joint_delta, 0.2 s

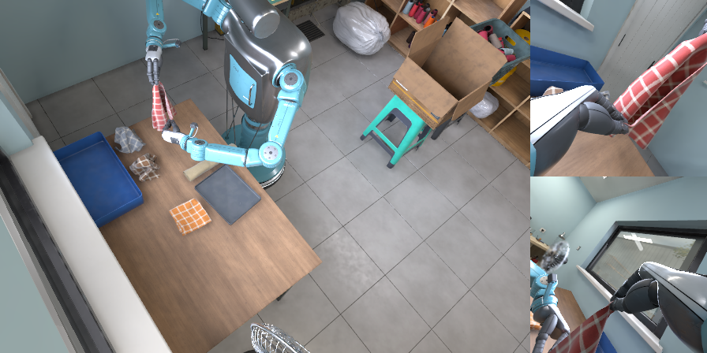R joints 131 53 -118 121 -6 -10 120, 526 -53 381, 37 62 -69, 50 50 71, 0, tips 12 42 125, 17 51 125, 3 50 125. L joints 71 39 -75 88 130 -35 18, 518 8 185, -46 -84 -30, -89 43 16, 0, tips 14 -42 126, 20 -52 126, 5 -47 125. Torso joints 255. Base. Camera 932 908 1505, -39 -31 -87, -78 61 13

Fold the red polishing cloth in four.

R561493443524540472499500t505523491i502486494m501494496 L532527465542456529546501t503475490i500516494m501506496
